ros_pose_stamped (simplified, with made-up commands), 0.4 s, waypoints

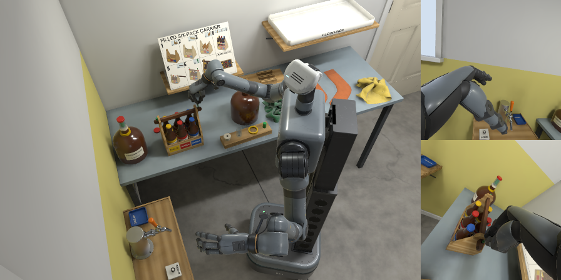R 565 -267 293, 1 1 -100, 96 28 1, 0, tips 16 38 123, 24 48 124, 6 58 125, -14 43 57. L 313 513 457, 70 -46 -55, -69 -64 -34, 96, tips 17 13 122, 29 -106 123, 6 -107 125, -18 -107 121. Base. Camera 160 993 1565, 17 -61 -77, -98 -20 -6
right_pose: {position: {x: 0.5653, y: -0.2667, z: 0.2928}, orientation: {x: 0.600, y: 0.800, z: 0.004, w: 0.000}}
right_gripper: {position: 0.0000}
right_thumb: {thumb_x: 0.0163, thumb_y: 0.0383, thumb_z: 0.1231}
right_index: {index_x: 0.0236, index_y: 0.0483, index_z: 0.1241}
right_middle: {middle_x: 0.0056, middle_y: 0.0583, middle_z: 0.1247}
right_ring: {ring_x: -0.0136, ring_y: 0.0430, ring_z: 0.0570}
left_pose: {position: {x: 0.3133, y: 0.5131, z: 0.4571}, orientation: {x: 0.772, y: -0.424, z: 0.471, w: 0.038}}
left_gripper: {position: 0.0960}
left_thumb: {thumb_x: 0.0168, thumb_y: 0.0127, thumb_z: 0.1219}
left_index: {index_x: 0.0291, index_y: -0.1060, index_z: 0.1235}
left_middle: {middle_x: 0.0056, middle_y: -0.1069, middle_z: 0.1246}
left_ring: {ring_x: -0.0180, ring_y: -0.1070, ring_z: 0.1210}
base: {forward: 0.0000, left: 0.0000, turn_left: 0.000}

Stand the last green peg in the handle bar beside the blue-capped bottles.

right_pose: {position: {x: 0.5657, y: -0.2658, z: 0.2907}, orientation: {x: 0.600, y: 0.800, z: 0.008, w: 0.008}}
right_thumb: {thumb_x: 0.0170, thumb_y: 0.0470, thumb_z: 0.1202}
right_index: {index_x: 0.0236, index_y: 0.0463, index_z: 0.1230}
right_middle: {middle_x: 0.0056, middle_y: 0.0522, middle_z: 0.1219}
right_ring: {ring_x: -0.0135, ring_y: 0.0431, ring_z: 0.0569}
left_pose: {position: {x: 0.3131, y: 0.5129, z: 0.4572}, orientation: {x: 0.772, y: -0.424, z: 0.471, w: 0.038}}
